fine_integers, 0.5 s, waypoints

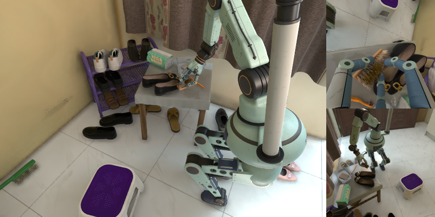R 338 -274 565, 41 35 -84, 87 -41 26, 31, tips 0 -25 145, 14 10 143, -24 16 146. Camera 109 763 1348, 24 -68 -69, -94 -34 1
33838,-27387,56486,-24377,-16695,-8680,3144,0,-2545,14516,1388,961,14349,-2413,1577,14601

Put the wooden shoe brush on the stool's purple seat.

41099,-14969,53795,-22061,-18596,-8633,1573,-100,-550,13615,1388,919,14323,-308,-979,12912
